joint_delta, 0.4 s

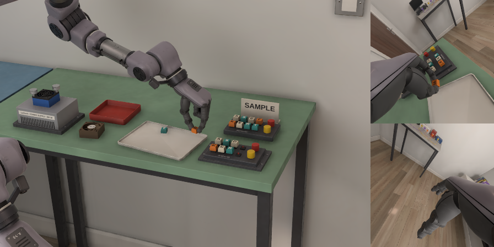R joints 21 22 82 23 -67 -3, 592 -425 190, 0 0 -100, 100 0 0, 96, tips 15 -12 123, 26 105 124, 5 106 125, -16 106 122, -40 102 103. L joints -25 25 105 9 -44 23, 351 409 63, 0 0 -100, -99 -17 0, 4, tips 14 -32 124, 21 -59 125, 5 -45 63, -12 -42 56, -28 -40 51. Torso joints 733. Base. Camera 1190 -923 860, -49 75 -45, 84 54 -3

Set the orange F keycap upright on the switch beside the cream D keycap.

R501500500500500500500 L623578413864460045496t504484495i499516494m500500500r500500500l500501501 B500500500
